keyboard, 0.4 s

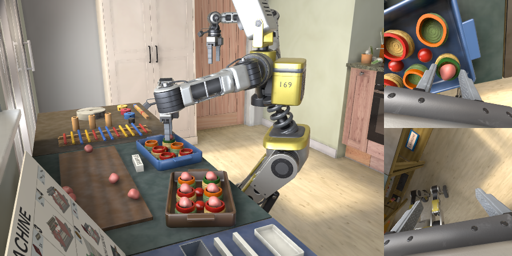R 112 191 1762, 0 100 0, 38 0 92, 110. L -106 447 1314, 0 100 0, 10 0 100, 47. Base. Camera 502, -1 30 95, 100 2 0

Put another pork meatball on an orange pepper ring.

L> a2 r14 s7
